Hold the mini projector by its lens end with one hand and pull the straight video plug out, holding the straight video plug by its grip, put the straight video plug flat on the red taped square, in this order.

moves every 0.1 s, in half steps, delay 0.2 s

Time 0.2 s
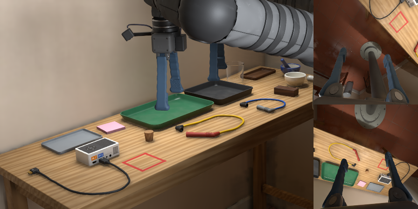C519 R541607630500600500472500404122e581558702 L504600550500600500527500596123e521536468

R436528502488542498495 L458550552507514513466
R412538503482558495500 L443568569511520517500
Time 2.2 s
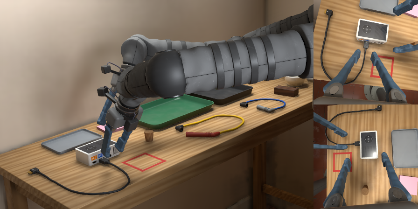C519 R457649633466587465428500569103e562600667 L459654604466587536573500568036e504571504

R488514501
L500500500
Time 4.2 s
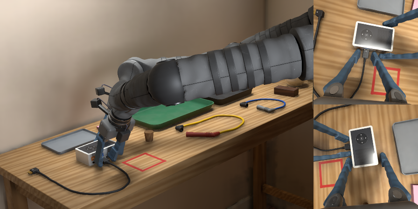C519 R452663631464587466432500573093e559602659 L452664611466587536573500568036e505578515

R500500500500500500460
R500500500500500500490
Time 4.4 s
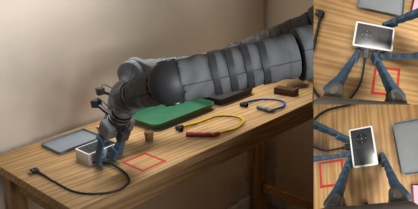C519 R452663631464587466432500573075e559602659 L452664611466587536573500568036e505578515

R500500500500500500490
R500500500500500500490
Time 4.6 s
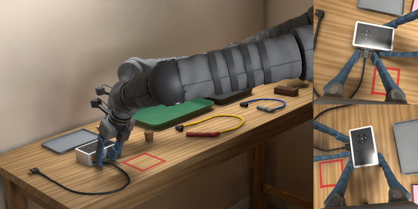C519 R452663631464587466432500573074e559602659 L452664611466587536573500568036e505578515

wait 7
L500500500500500500464
hold
hold
hold
hold
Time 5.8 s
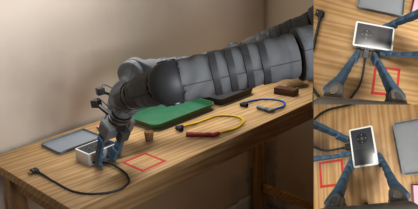C519 R452663631464587466432500573074e559602659 L452664611466587536573500568035e505578515

hold
hold
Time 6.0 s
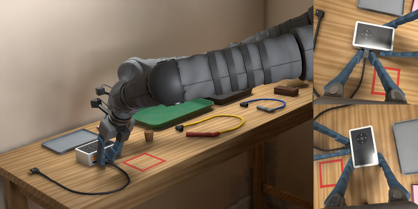C519 R452663631464587466432500573074e559602659 L452664611466587536573500568019e505578515

hold
L501500498
L503500495
L506500492
L510500490
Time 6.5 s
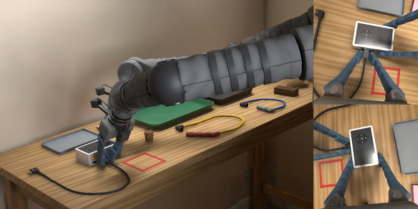C519 R452663631464587466432500573074e559602659 L452664611466587536573500568019e505578515

L511500488
L515500485
